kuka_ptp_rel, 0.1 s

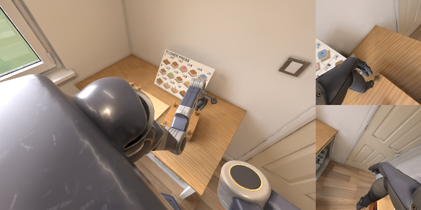R joints -46 68 81 127 -41 -98 -67, 425 -255 1133, -1 0 -100, 100 0 -1, 96, tips 15 -12 123, 21 106 124, 4 106 125, -13 107 122, -28 104 102. L joints 9 36 24 63 -4 -73 -25, 575 373 923, -20 -2 -98, -97 -10 20, 16, tips 15 -32 125, 24 -62 126, 6 -62 125, -10 -40 66, -21 -39 59. Torso joints 730. Base. Head 58 50. Camera 81 68 1587, 34 54 -77, 85 -53 0

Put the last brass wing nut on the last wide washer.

R: PTP_REL {A1 0.01, A2 0.00, A3 0.01, A4 0.23, A5 0.04, A6 -0.15, A7 -0.15}
L: PTP_REL {A1 -0.06, A2 -0.16, A3 0.02, A4 0.35, A5 0.06, A6 -0.14, A7 -0.02}
SET_base({forward -17.5, left -5.7, turn_left 0.06})
